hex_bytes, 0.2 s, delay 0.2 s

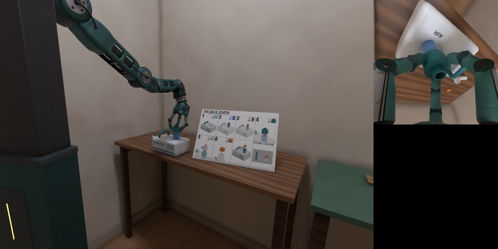R -57 235 1083, -25 96 15, -82 -29 50, 42, tips 0 -28 152, 26 15 152, -26 15 152. Base. Camera 392, 0 20 98, 100 -1 0

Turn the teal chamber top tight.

8077FD8028056BDC0FD02800800800800800800800800800800800800
